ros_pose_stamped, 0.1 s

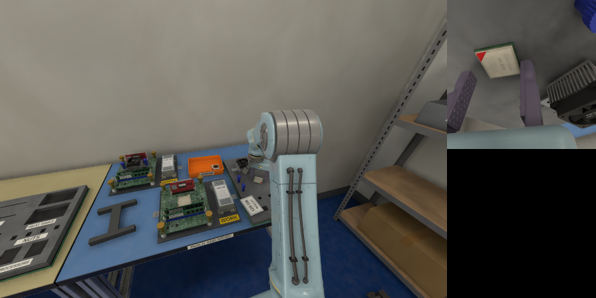R 538 -133 29, 0 0 -100, 61 80 0, 51. Camera 26 160 528, 82 -23 -53, -28 -96 0
pose: {position: {x: 0.5381, y: -0.1329, z: 0.0289}, orientation: {x: -0.320, y: -0.947, z: 0.000, w: 0.001}}
gripper: {position: 0.0512}

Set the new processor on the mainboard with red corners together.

pose: {position: {x: 0.5379, y: -0.1338, z: 0.0169}, orientation: {x: -0.320, y: -0.947, z: 0.000, w: 0.002}}
